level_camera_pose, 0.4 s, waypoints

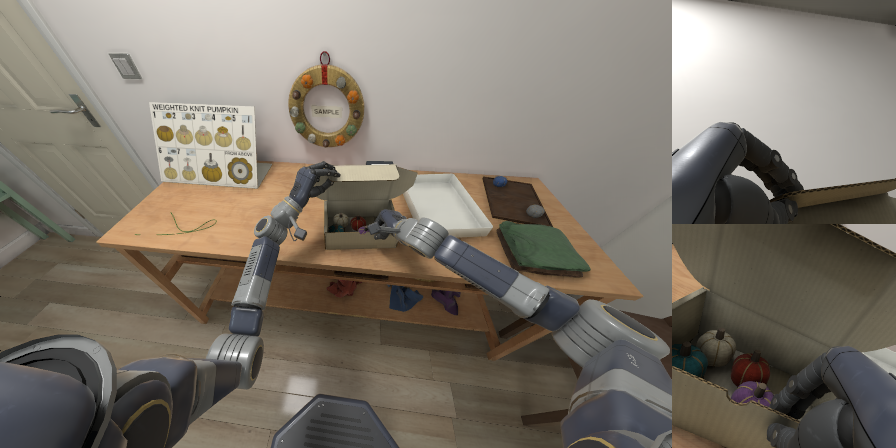R 127 525 467, -25 94 23, 3 -23 97, 0, tips 15 39 123, 24 50 125, 6 51 125, -10 42 56, -22 42 51. L -5 366 548, 80 13 59, 1 97 -24, 0, tips 12 -41 124, 24 -50 125, 7 -54 125, -10 -43 56, -22 -42 51. Base. Camera 1399, 0 72 70, 100 0 0
R532631367475594523503477597000t500500500i500500500m500500500r500500500l500500500 L499592387580513559501597476000t500500500i500500500m500500500r500500500l500500500 B500500500

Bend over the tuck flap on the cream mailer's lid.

Rt504531484i495483491m499485491l501499501 L498586389580526554502589454000t503470484i494518491m498516491r499500500
